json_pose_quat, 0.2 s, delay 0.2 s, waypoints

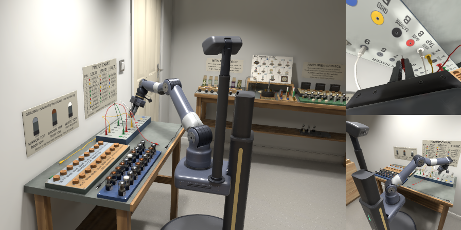R 588 -351 102, 30 31 -90, -82 57 -8, 10. Base. Camera -168 1675 767, 21 -93 -29, -97 -23 3
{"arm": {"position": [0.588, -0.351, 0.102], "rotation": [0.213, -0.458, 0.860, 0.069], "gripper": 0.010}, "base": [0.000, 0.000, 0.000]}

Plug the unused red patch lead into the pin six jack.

{"arm": {"position": [0.639, -0.321, 0.095], "rotation": [0.303, -0.400, 0.854, 0.133], "gripper": 0.000}, "base": [0.000, 0.000, -0.001]}
